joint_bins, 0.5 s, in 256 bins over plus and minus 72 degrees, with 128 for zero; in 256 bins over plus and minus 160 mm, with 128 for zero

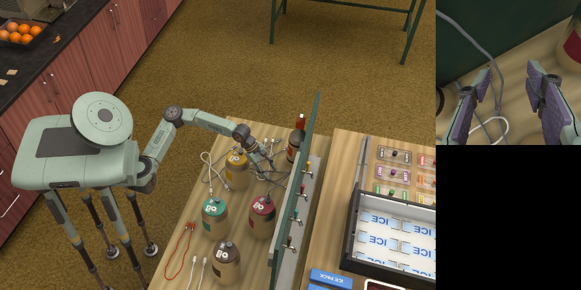R joints -68 107 83 100 71 54 19, 834 47 191, 53 -37 -77, -73 -66 -19, 50. Torso joints 540. Base. Camera 594 -1219 1822, 0 67 -75, 100 -4 -4

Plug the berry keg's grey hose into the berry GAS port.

146 116 135 82 114 170 184 106 128 128 128 128
